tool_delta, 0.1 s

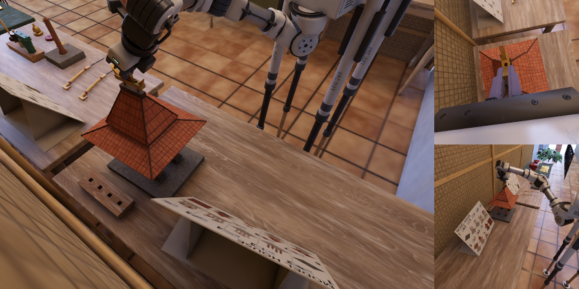R -224 367 518, -49 81 31, 53 0 85, 7. Base. Camera 776, 0 78 62, 100 0 0

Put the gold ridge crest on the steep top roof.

R500501504500500500493 B500500500
